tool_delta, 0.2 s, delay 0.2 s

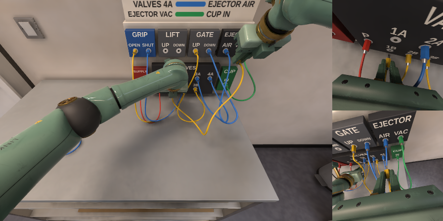R 233 203 425, -5 82 57, 100 0 8, 13. L 27 406 505, 0 82 58, 100 0 1, 12. Base. Head 0 46. Camera 1287, 0 72 69, 100 0 0

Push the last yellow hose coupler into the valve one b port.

R500500500500500500487 L501500502500501500488 B500500500 E500500
